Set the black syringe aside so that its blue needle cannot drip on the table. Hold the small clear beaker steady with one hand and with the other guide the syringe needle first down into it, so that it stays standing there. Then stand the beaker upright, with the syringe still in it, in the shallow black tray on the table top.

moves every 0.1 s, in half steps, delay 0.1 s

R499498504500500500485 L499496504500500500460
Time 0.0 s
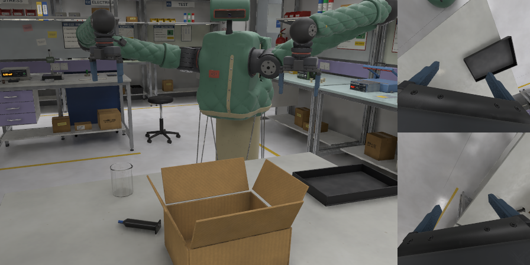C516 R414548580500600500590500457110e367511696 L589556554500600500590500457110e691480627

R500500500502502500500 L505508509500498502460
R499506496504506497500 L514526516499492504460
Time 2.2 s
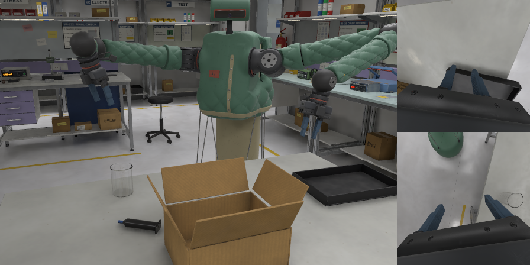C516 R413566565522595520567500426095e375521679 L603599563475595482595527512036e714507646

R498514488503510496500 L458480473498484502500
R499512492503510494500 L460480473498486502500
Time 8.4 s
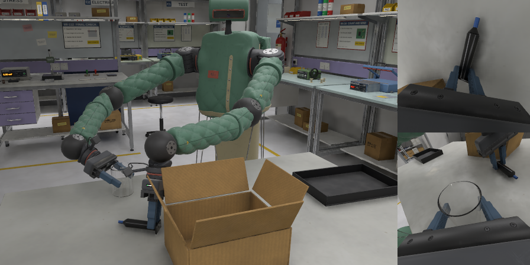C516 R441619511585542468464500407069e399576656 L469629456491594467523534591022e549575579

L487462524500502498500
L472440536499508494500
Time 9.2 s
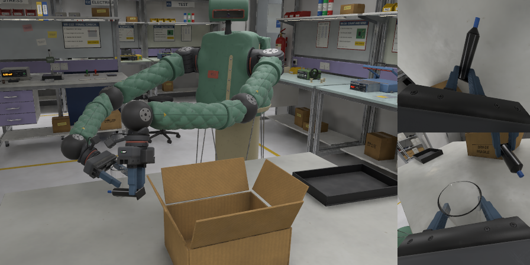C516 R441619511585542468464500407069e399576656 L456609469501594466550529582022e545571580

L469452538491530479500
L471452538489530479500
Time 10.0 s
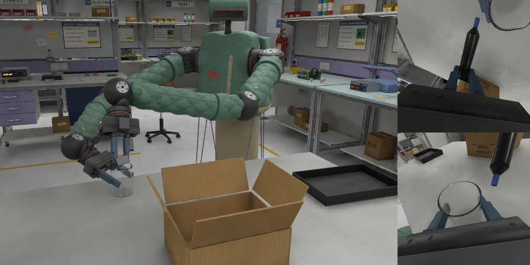C516 R441619511585542468464500407069e399576656 L443592485509584447587520546022e546568579

L483466539482530486500e510496497
L485468538480530487500
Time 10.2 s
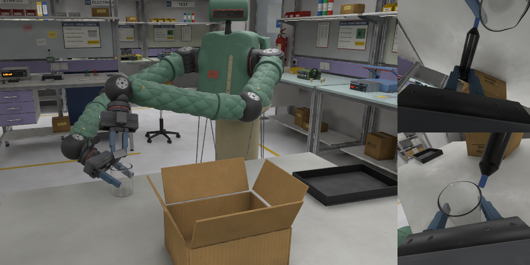C516 R441619511585542468464500407069e399576656 L441589489507580441592518534022e549569578

L487470538480532488500
L489474536481532490500
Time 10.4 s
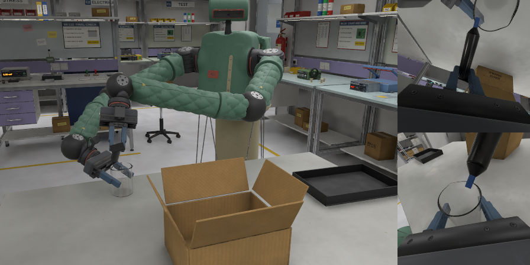C516 R441619511585542468464500407069e399576656 L439586493503575434596515522022e552569576

L492476533481532492500
L492480533479532493500
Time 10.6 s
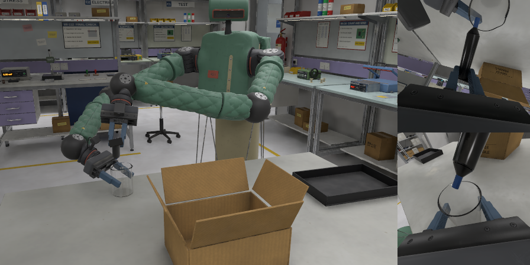C516 R441619511585542468464500407069e399576656 L438583496498570429599513510022e556569575

L494480531479532495500
L496482531477532497500
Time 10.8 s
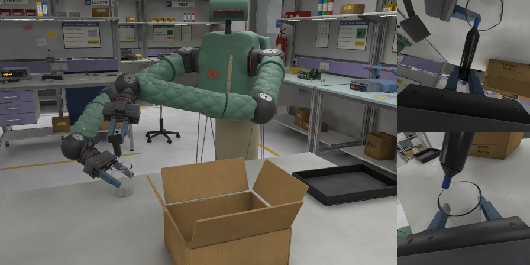C516 R441619511585542468464500407069e399576656 L437582500491565424599510497022e561570574

L496484529477532497500e539506493
L497490527478532499500
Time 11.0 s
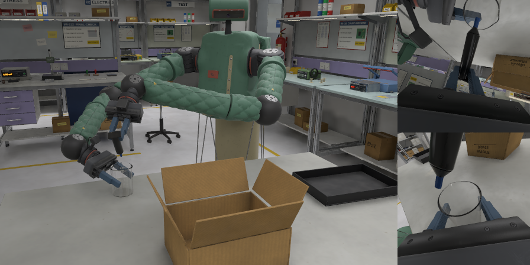C516 R441619511585542468464500407069e399576656 L436580503482558421598508485022e566571573

L499490522478532501500
L499494520478532501500
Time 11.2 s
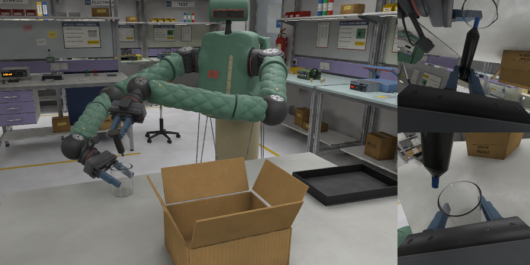C516 R441619511585542468464500407069e399576656 L435579505473552419596506473022e572571572

L498494516478532501500
L498498514480532503500
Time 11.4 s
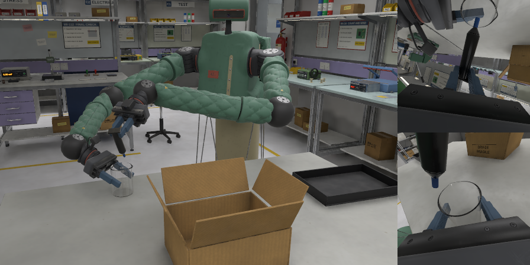C516 R441619511585542468464500407069e399576656 L435579507464545418592504461022e577573571

L498500512480530505500e538516501
L497498508485524506500e526510501
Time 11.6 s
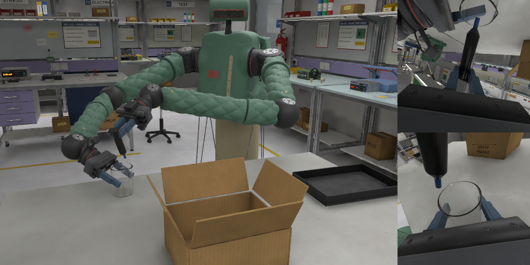C516 R441619511585542468464500407069e399576656 L435579508454539420587502451022e583574571

L497500506488518504500
hold
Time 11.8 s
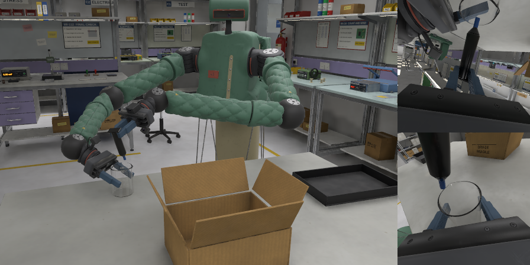C516 R441619511585542468464500407069e399576656 L434579509447534422583500444022e587575571

hold
hold
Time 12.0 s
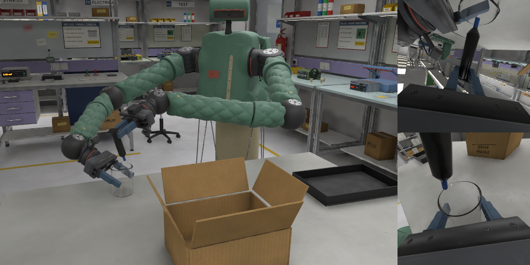C516 R441619511585542468464500407069e399576656 L434580509445532423581500442022e589575571

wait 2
L502496502
L503492504
hold
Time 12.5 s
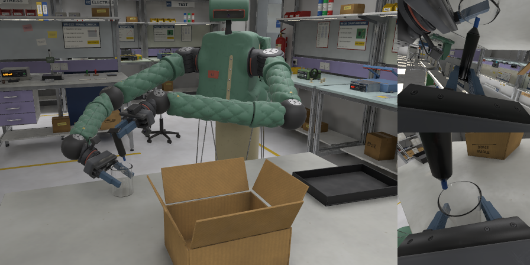C516 R441619511585542468464500407069e399576656 L434579509445533423581500442022e589575571

hold
hold
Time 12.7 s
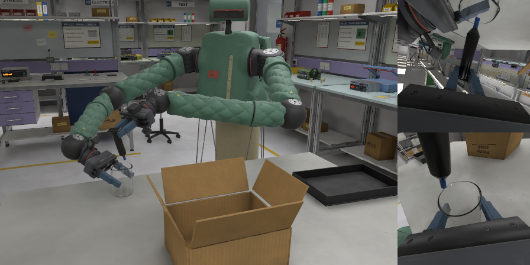C516 R441619511585542468464500407069e399576656 L434579509445533423581500442022e589575571

L503512504
L503530504
L505552505500502502500
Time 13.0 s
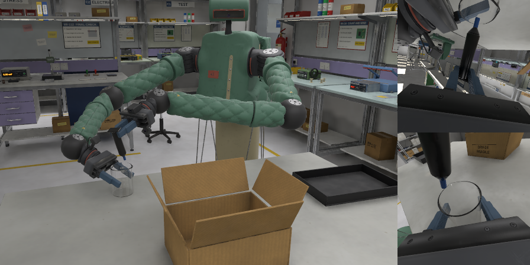C516 R441619511585542468464500407069e399576656 L434580509445533423581500442022e589576571

L505564505e496540513
L505568505e494540513
